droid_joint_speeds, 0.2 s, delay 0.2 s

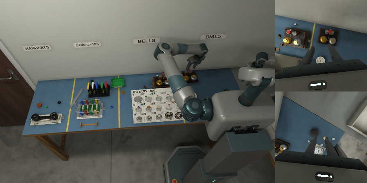R joints 98 65 -106 130 -94 81 -46, 457 -328 228, 0 0 -100, -93 -36 0, 36. L joints 98 19 -108 98 -97 75 -79, 645 62 219, 20 8 -98, 36 -93 0, 60. Torso joints 908. Base. Camera -423 542 1421, 58 -1 -81, -5 -100 -2

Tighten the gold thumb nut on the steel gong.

done
